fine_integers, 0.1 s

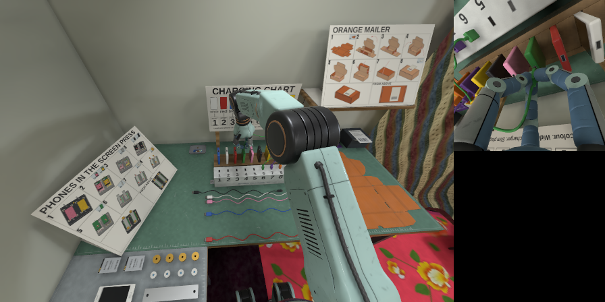R 613 43 154, 2 -16 -99, 89 46 -5, 1, tips 0 -3 145, 14 8 143, -3 6 146. Base. Camera 54 201 695, 70 -8 -71, -12 -99 0
61299,4260,15438,15648,25941,-1944,109,0,-253,14533,1402,784,14321,-344,613,14591,0,0,0

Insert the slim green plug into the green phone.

61223,4272,14840,16583,25401,-1987,2654,0,2203,12769,-1075,-691,12465,2636,-1496,11707,4,1,-1
